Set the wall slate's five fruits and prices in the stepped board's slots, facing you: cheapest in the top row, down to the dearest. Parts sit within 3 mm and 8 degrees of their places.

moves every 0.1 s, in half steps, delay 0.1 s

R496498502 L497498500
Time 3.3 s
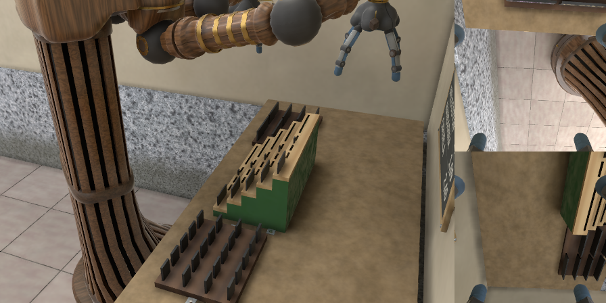C531 R602614568500600500455500589195t500390679i609500679m500609679r391500679e533561492 L517637699500600500545500410195t500610679i610500679m500390679r390500679e485578601

B499501497
B496505488
R496496499 B492510477
L492498501 B488516465
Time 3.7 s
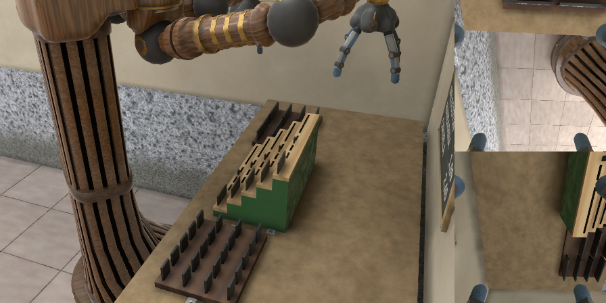C531 R599615562499600500459500591195t500390679i609500679m500609679r391500679e527561488 L519637696499600500541500409195t500610679i610500679m500390679r390500679e483578600

B485521455
B482525445
B480528438
B478531432
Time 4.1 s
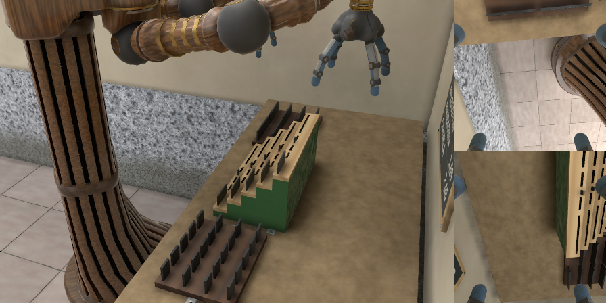C531 R577614538500600500474500596195t500390679i609500679m500609679r391500679e495561477 L520637684500600500526500404195t500610679i610500679m500390679r390500679e470578594

B477533427
B477534423
B476535422
B476535423
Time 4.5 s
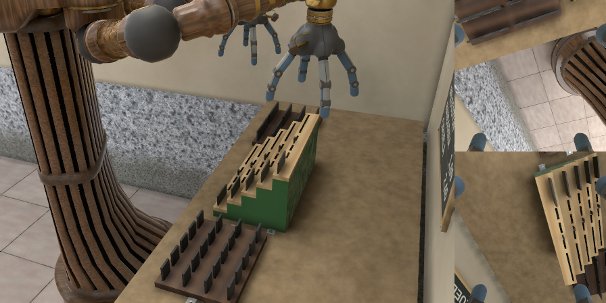C531 R542614510500600500496500600195t500390679i609500679m500609679r391500679e448561469 L520637664500600500504500400195t500610679i610500679m500390679r390500679e450578589

B477533426
B478531430
B480528437
B483525445
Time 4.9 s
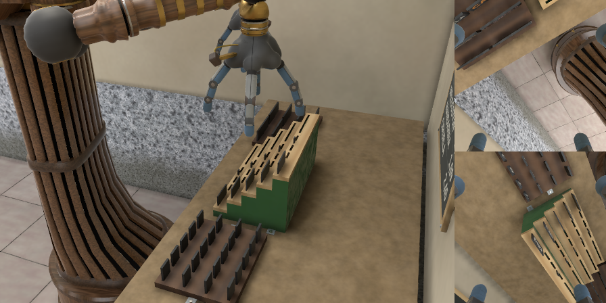C531 R505614492500600500518500598195t500390679i609500679m500609679r391500679e404561471 L515637648500600500482500402195t500610679i610500679m500390679r390500679e431578588

B485520454
B488516463
B492511475
B496506487
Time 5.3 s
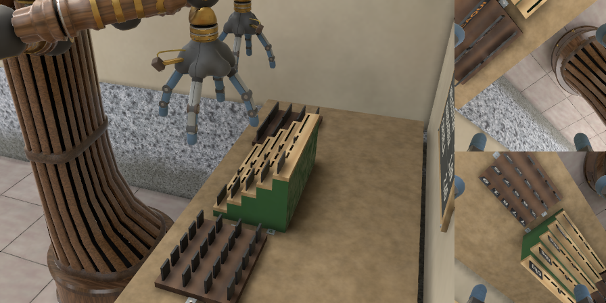C531 R483614485500600500529500596195t500390679i609500679m500609679r391500679e381561477 L511637639500600500471500404195t500610679i610500679m500390679r390500679e421578589

hold
hold
hold
hold
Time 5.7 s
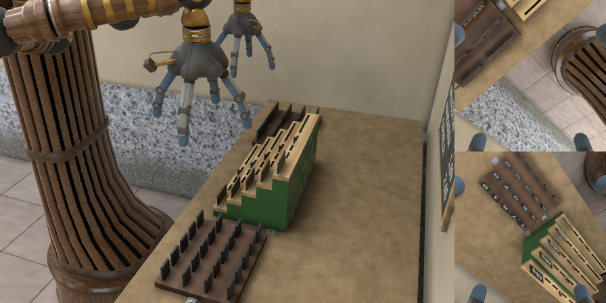C531 R483615485500600500529500596195t500390679i609500679m500609679r391500679e380561477 L512637638500600500471500404195t500610679i610500679m500390679r390500679e421578589

hold
hold
hold
hold
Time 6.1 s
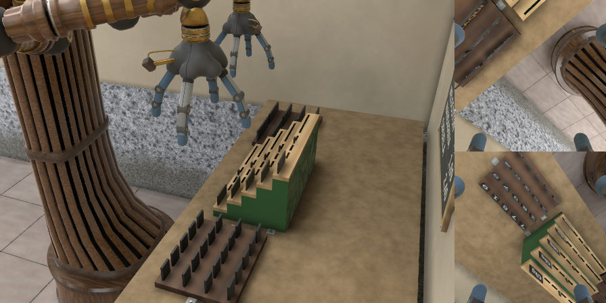C531 R482614485500600500529500596195t500390679i609500679m500609679r391500679e379561477 L511637639500600500471500404195t500610679i610500679m500390679r390500679e421578589

R497500503500506500500t500503500i498500500m500498500r502500500 L502500504500516500500t500497500i497500500m500503500r503500500
R495502503500512500500t500508500i492500500m500492500r508500500 L505502507500532500500t500492500i491500500m500509500r509500500
R495504503500514500500t500512500i488500500m500488500r512500500 L503502508500538500500t500488500i488500500m500512500r512500500
R496506505500514500500t500511500i489500500m500489500r511500500 L505504510500538500500t500489500i489500500m500511500r511500500e510492504
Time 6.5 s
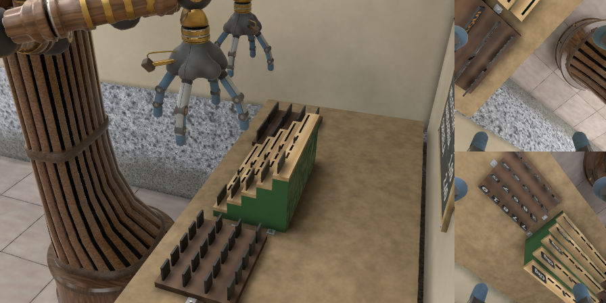C531 R482615485500600500536500593184t500398679i602500679m500602679r398500679e379561477 L512637639500600501453500412184t500602679i601500679m500399679r399500679e422578590

R493508505500512500500t500508500i489500500m500489500r511500500 L509506511500538500500t500492500i489500500m500511500r511500500e514490505
R493512505500512500500t500505500i489500500m500489500r511500500 L514506512500538500500t500495500i489500500m500511500r511500500
R493514505498514499500t500504500i489500500m500489500r511500500 L514508515498536499500t500495500i489500500m500511500r511500500
R492516506498514499500t500506500i489500500m500489500r511500500 L514510515498536499500t500494500i489500500m500511500r511500500
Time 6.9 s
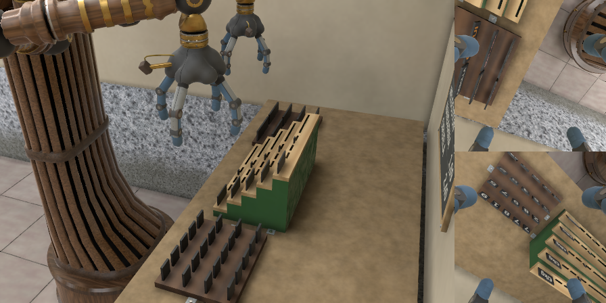C531 R481618485500600500545500589162t500407679i588500679m500588679r412500679e378562477 L515639641500600500430500429161t500593679i588500679m500412679r412500679e425576591

R490518505500514500500t500507500i489500500m500489500r511500500 L514512515500538500500t500493500i489500500m500511500r511500500
R489522504500512500500t500508500i489500500m500489500r511500500e494508498 L517512514500538500500t500492500i489500500m500511500r511500500e522498506
R489524504500512500500t500508500i489500500m500489500r511500500 L520514517500536500500t500492500i488500500m500512500r512500500e522496506
R489524504500514500500t500509500i489500500m500489500r511500500 L518514519500536500500t500491500i488500500m500512500r512500500e522498506
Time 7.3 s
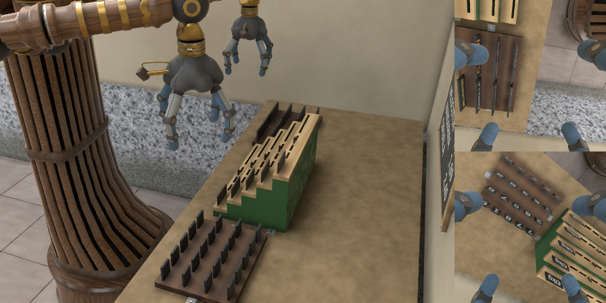C531 R479623486500600500554500584140t500416679i576500679m500576679r424500679e375563476 L519642644500600500412500452139t500584679i575500679m500425679r425500679e430575592

R490526505500514500500t500509500i489500500m500489500r511500500 L518516519500536500500t500491500i488500500m500512500r512500500
R490530505500514500500t500509500i488500500m500488500r512500500 L520516517498536499500t500491500i488500500m500512500r512500500
R490532505500514500500t500509500i488500500m500488500r512500500 L518518516498538499500t500491500i488500500m500512500r512500500
R488530505500512500500t500510500i488500500m500488500r512500500 L518518519501538498500t500490500i488500500m500512500r512500500
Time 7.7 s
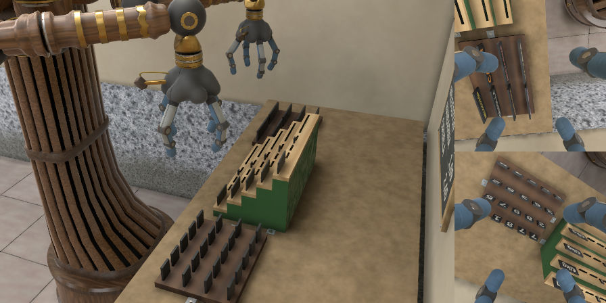C531 R477630486500600500563500578116t500427679i563500679m500563679r437500679e373566475 L524646647500600500402500479114t500573679i561500679m500439679r439500679e435575593

R488532505500512500500t500511500i487500500m500487500r513500500e495514496 L518520519501536498500t500488500i488500500m500512500r512500500e523504507
R489534504500514500500t500512500i487500500m500487500r513500500e495514496 L517520517500536500500t500488500i487500500m500513500r513500500
R490536505500514500500t500512500i487500500m500487500r513500500e495518496 L520520517500538500500t500488500i487500500m500513500r513500500
R490536505500514500500t500513500i487500500m500487500r513500500 L520522517500538500500t500487500i487500500m500513500r513500500
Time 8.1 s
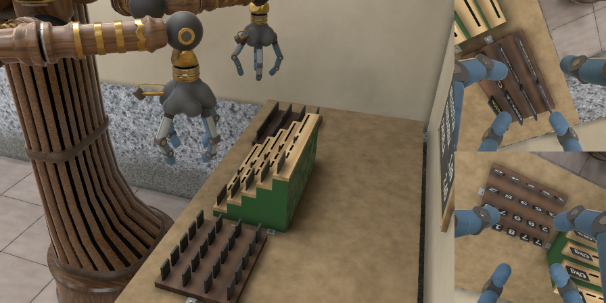C531 R475638486500600500571500571087t500441679i548500679m500548679r452500679e371569474 L528651650500600500400500508086t500558679i547500679m500453679r453500679e440576595

R490538505500514500500t500513500i487500500m500487500r513500500 L518524519498536499500t500487500i487500500m500513500r513500500
R490540505500512500500t500513499i487500499m500487499r513500499 L518524516498536499500t500487500i487500500m500513500r513500500
R489542506498512499500t500513499i486500499m500486499r514500499 L518524516500538500500t500487500i487500500m500513500r513500500
R489542504498514499500t500513500i487500500m500487500r513500500e495520496 L518524519500538500500t500487499i488500499m500512499r512500499e526512510
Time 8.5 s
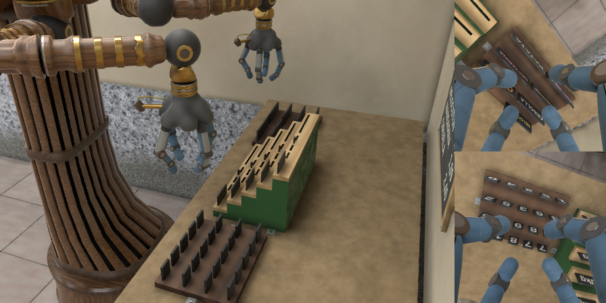C531 R473648487500600500577500563056t500457679i533500679m500533679r467500679e370574473 L533656653499600500407499536055t500542679i532500680m500468680r468500680e446579597

R489542504500514500500t500512500i495500500m500495500r505500500e497518497 L518526519500536500500t500487499i493500499m500507499r507500499e526508510
R490542505500514500500t500511500i495500500m500495500r505500500e495522496 L517526517498536499500t500487499i495500499m500505499r505500499
R490540505500514500500t500506500i498500499m500498499r502500499e503526497 L517524514500538497500t500497500
R492538503500514500500t500505497i487500495m500487495r513500495e500522497 L515522513501538498500t500495497i487500495m500513495r513500495
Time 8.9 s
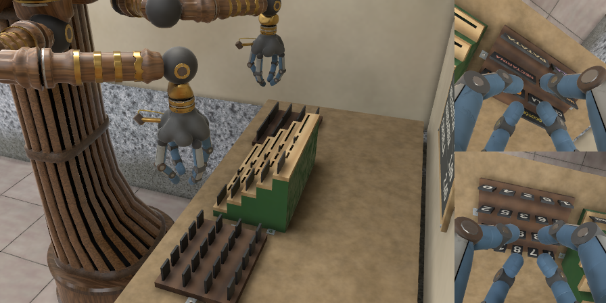C531 R471657487500600500584500555035t500471679i525500679m500525679r475500679e368578473 L537662657500600500421500561033t500528678i525500679m500475679r475500679e451580599

R492536503500512500500t500502500i498500500m500498500r502500500 L512522513500538500500t500499500i499500500m500501500r501500500
R492534503500512500500t500504501 L512520513500536500500t500497501
R493528505500514500500t500501501i505500502m500505502r495500502 L511516512498536499500
R496520505498514499500i500500499m500500499r500500499 L508512509498538499500i502500501m500498501r498500501e513508506
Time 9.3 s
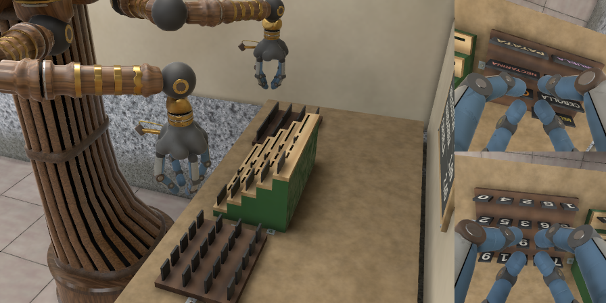C531 R470665487499600500589500546028t500474679i522500679m500522679r478500679e368582472 L540667659500600500441500581029t500526679i522500678m500478678r478500678e455583601

R496514505498514499500t500502500i501500500m500501500r499500500 L505510507500538500500t500492496i487500494m500513494r513500494e507500504
R495514503500512500500 L502508507500534500500t500498500i501500501m500499501r499500501
R496508502500508500500 L500504506500520500500i503500501m500497501
R499500502
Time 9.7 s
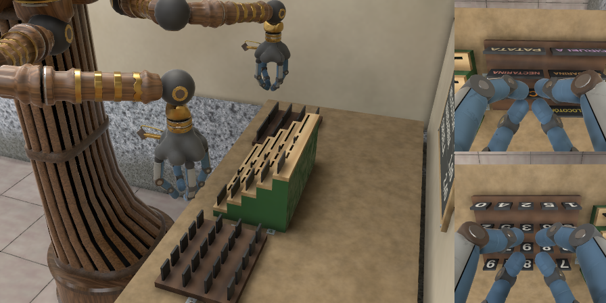C531 R469669488500600500593500538027t500476679i523500678m500523678r477500678e367583472 L541668660499600500462500592023t500523678i520500678m500480678r480500678e456583602

Lr496500501
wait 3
R497496503
R496496505 L499498504
hold
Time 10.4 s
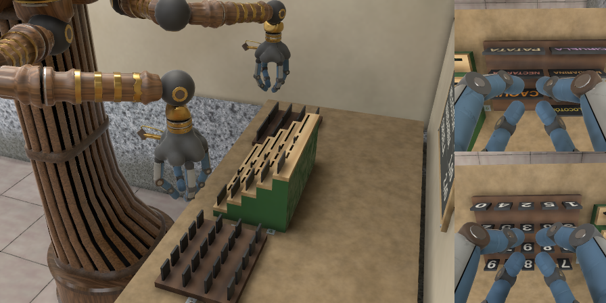C531 R469668488500600500593500538027t500476679i523500678m500523678r477500678e367583472 L541668660499600500461500592028t500524679i524500679m500476679r476500679e456583602

hold
hold
R494508500 L510504506
R491520498500498500500 L526510510
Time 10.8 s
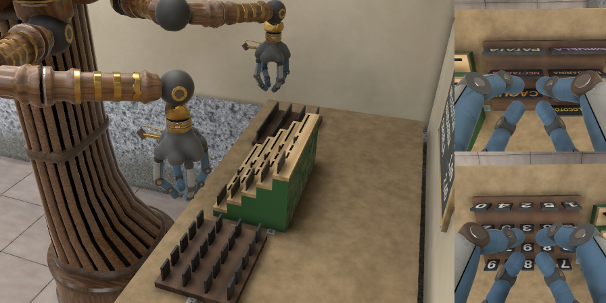C531 R469669488500600500593500538027t500476679i523500678m500523678r477500678e367584472 L542669660500600500461500592028t500524679i524500679m500476679r476500679e457583602

R490540496 L546518517498502499500
R491558498500498500500e501530498 L564526521498502496500
R493576499e503540503 L577534525498500496500e561526540
R493584499e506552500 L587540525497498495500e563526547
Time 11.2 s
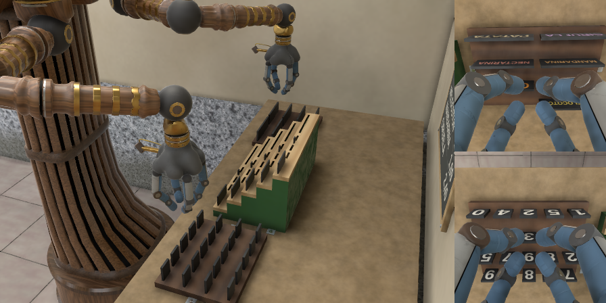C531 R467682487500600500592500539027t500476679i523500678m500523678r477500678e366590472 L555674664501600500462501593028t500524679i524500679m500476679r476500679e468588609

R494586500e507554501 L588542527498498493500e562532551
R496580502e509550502 L587544528498498493500e562534554
R496566505e510544504 L583552527497498492500e560540556
R497548503e509530502 L582552524497500492500e558540561
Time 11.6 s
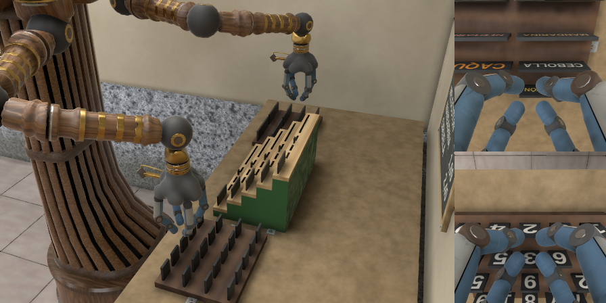C531 R467699486500600500592500539027t500476679i523500678m500523678r477500678e367601472 L575685669504600498461503592028t500524679i524500679m500476679r476500679e482595621

R499532502 L575560523e549544562
R499520502 L564564521e547546562
R499508504 L539562513
R497502503 L517554507
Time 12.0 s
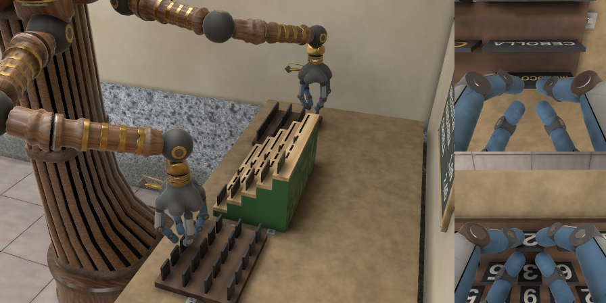C531 R467705487500600500592500539027t500476679i523500678m500523678r477500678e367604472 L588698672505600498461504592028t500524679i524500679m500476679r476500679e492604633

L504538501
L497526503
L499512502
hold
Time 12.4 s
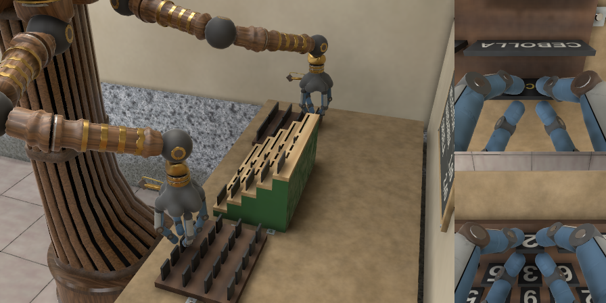C531 R466705486500600500592500539027t500476679i523500678m500523678r477500678e367604472 L589705672506600498461505592028t500524679i524500679m500476679r476500679e492608634

hold
hold
R500500503t500505500i496500501m500496501r504500501
R500502503
R500504503t500505500i495500500m500495500r505500500
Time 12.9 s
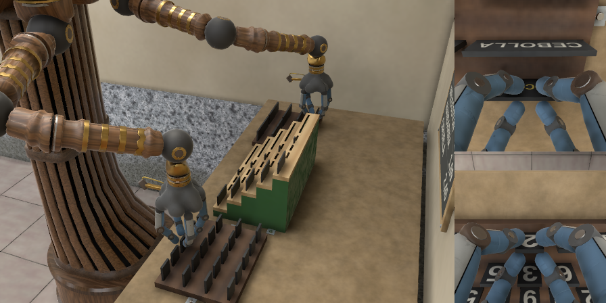C531 R467706487500600500592500539022t500480679i521500679m500521679r479500679e368604472 L589705672506600497461505592028t500524679i524500679m500476679r476500679e492608634

Rt500505500i494500500m500494500r506500500
R497500503t500507497i490500495m500490495r510500495
Rt500502500i498500500m500498500r502500500
Rt500505497i492500495m500492495r508500495
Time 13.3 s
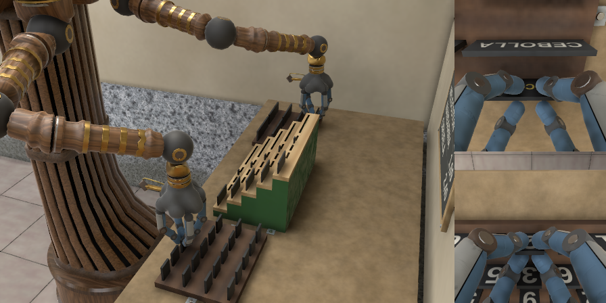C531 R467706487500600500592500539011t500484678i515499678m499515678r484501678e368604472 L589705672506600497461505592028t500524679i524500679m500476679r476500679e492608634

Rt500511494i485501491m501485491r516499491
R499496502t500516490i478501486m501478486r522499486
R499492502t500514492i481502488m502480488r520498488
R499482502t500513492r519497488
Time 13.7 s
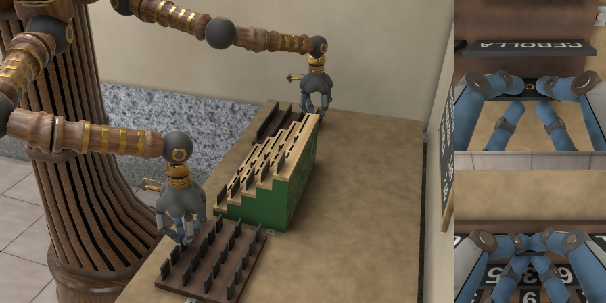C531 R467706486500600500592500539007t500487677i512498676m499513677r487502677e368604472 L589705672506600498461505592028t500524679i524500679m500476679r476500679e492608634

R500470503i482503489
R500454503r519496488
R499440504i483504489
R499438507e504468498
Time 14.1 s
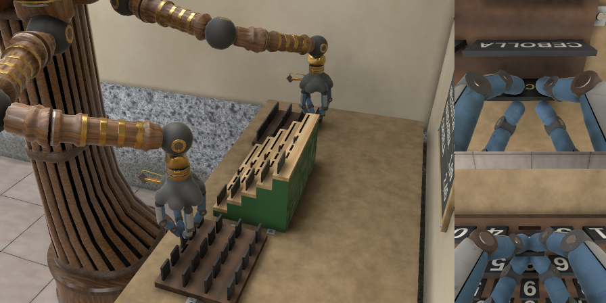C531 R467697487500600500592500539007t500487677i512498676m499513677r487502677e366600472 L589705672506600497461505592028t500524679i524500679m500476679r476500679e492608634

R505444515e514468499
R514458539i483505490r519495489e527478500
R525470562e544492501
R535476581e558498503
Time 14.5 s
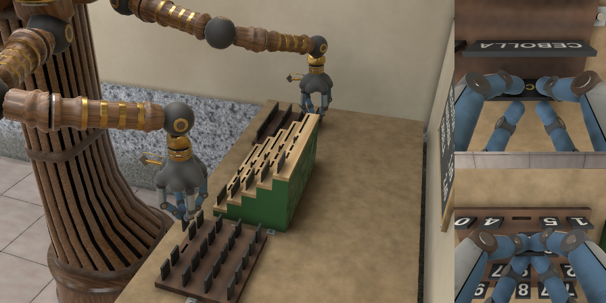C531 R470687494500600500592500539007t500487677i513498677m499513677r487502677e370594472 L589705672506600497461505592028t500524679i524500679m500476679r476500679e492608634

R539478592m503482489r518494488e571500507
R542480598i484506490e577500509
R541484599t500512493m503483490r517493489e582502513
R542488598e580502514
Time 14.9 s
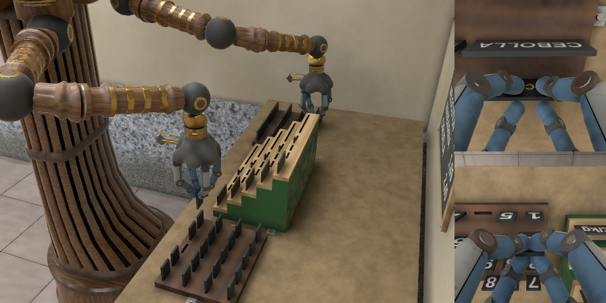C531 R480684514500600500592500539007t500487677i513498677m499513677r487501677e386593473 L589705672506600497461505592028t500524679i524500679m500476679r476500679e492608634

R542490598i485506491e588506521
R541490599e587510525 Le505498507
R541492599i485507491m504484490r517493490e588512530
R541496599r516492490e592508535
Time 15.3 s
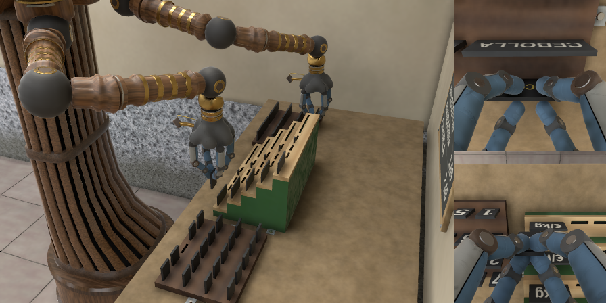C531 R489682535499600500592501539007t500487677i513499677m499513677r487501677e404594478 L589704672506600498461505592028t500524679i524500679m500476679r476500679e492607634

R542500601e590514539
R543500599i486507492e589516544
R542504598e585514548
R540512597e584520552
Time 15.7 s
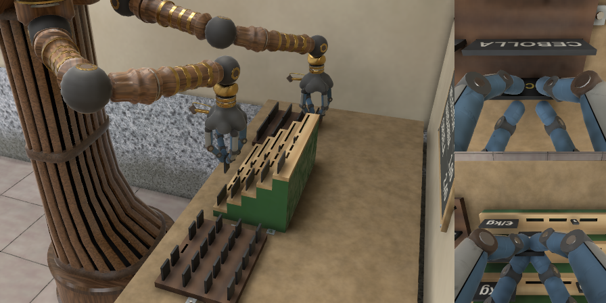C531 R499683556499600500592501539007t500486677i513499677m499513677r487501677e423596487 L589705672506600498461505592028t500524679i524500679m500476679r476500679e492607634

R539516595e580518554
R536530590t499511493i486508492m504485491r516491490
R535534578
R521542555
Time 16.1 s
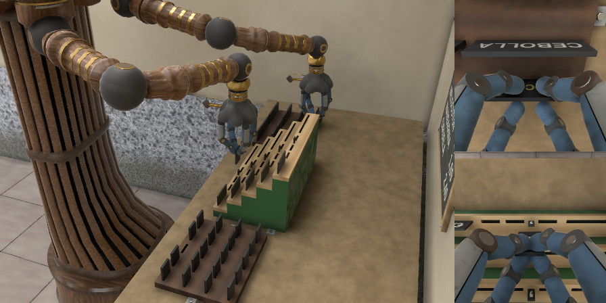C531 R508689575499600500592501539007t500486677i513499677m499513677r487501677e440601499 L589705672506600497461505592028t500524679i524500679m500476679r476500679e492608634

R509546529
R502538513e508524512
R500528503e503516508
R497514500t499512493i486509492m505484491r516490490e500510503
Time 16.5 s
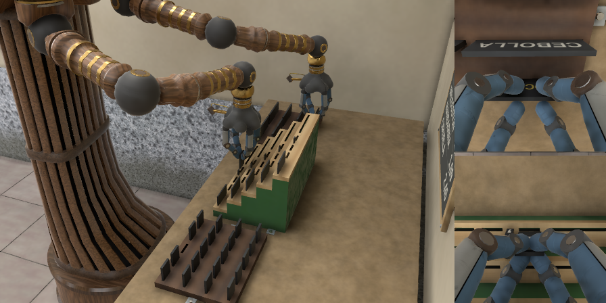C531 R510697579499600500592501539007t500486677i513499677m499513677r487501677e442606503 L589704672506600497461505592028t500524679i524500679m500476679r476500679e492607634

hold
hold
hold
hold
Rt499511493i487510492m506486491r515489490
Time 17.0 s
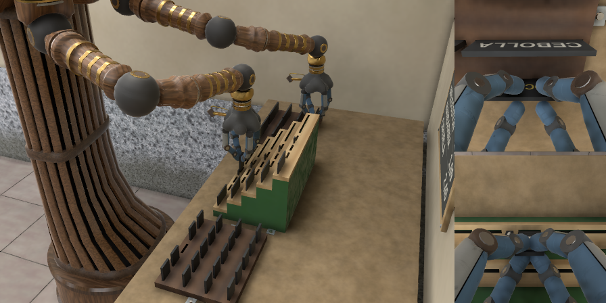C531 R509698579500600500592500539008t500486677i513499677m499513677r487501677e442606502 L589705672506600497461505592028t500524679i524500679m500476679r476500679e492607634

Rt499511493i488510492
R500498500t499511494m506486492r514490491
Rt499512493r515490491
Rt499512493i486510492m506485491r516489490
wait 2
R499500502
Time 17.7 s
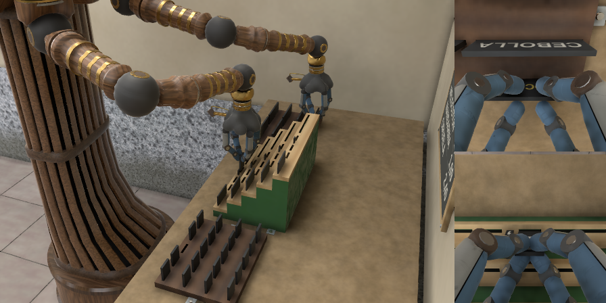C531 R510698579500600500592500539008t500486677i513499677m499513677r487501677e442606502 L589705672506600497461505592028t500524679i524500679m500476679r476500679e492607634

R500502503t499512493i487511492r515490490
R499506504
R497508503t499511493i488510492m507486491r515490491
R499510502
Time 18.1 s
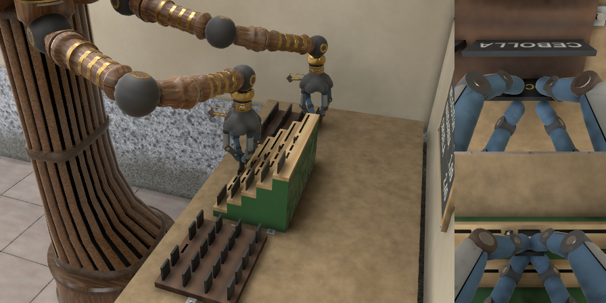C531 R510699579500600500592500539008t500486677i513499677m499513677r487501677e442607503 L589705672506600497461505592028t500524679i524500679m500476679r476500679e492607634

R499510502
R499510502t499512493i487510492m507485491
R499508502t499513492i486511491m507484490r517489489
R497506503t499514492i485511491m507483490
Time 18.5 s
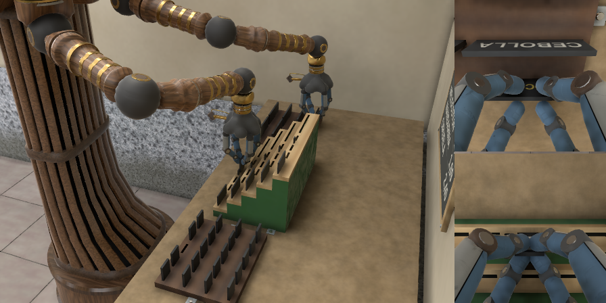C531 R510702579500600500592500539007t500486677i513499677m499513677r487501677e442609503 L589705672506600497461505592028t500524679i524500679m500476679r476500679e492607634

Rt499513492
Rt499513492
R499500502
hold
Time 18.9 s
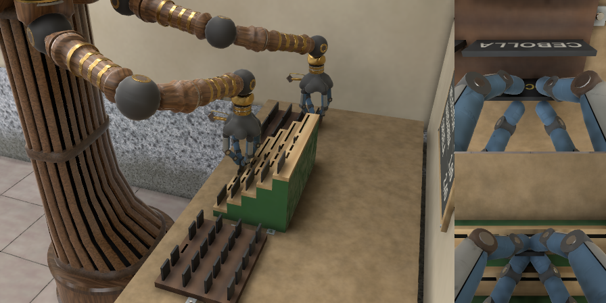C531 R510702579500600500592500539007t500486677i513499677m499513677r487501677e442609503 L589705672506600497461505592028t500524679i524500679m500476679r476500679e492607634

Rt499507496i493504496m504492495r509496495 L497500503t500495500i495500500m500505500r505500500
R499498502t500501500i499500500m500499500r501500500 L499502502
Rt500499500i501500500m500501500r499500500 L499504502t500495500i495500500m500505500r505500500
R499498502t500498500i502501500m500502500r498499500 L499504502t500495500i495500500m500505500r505500500
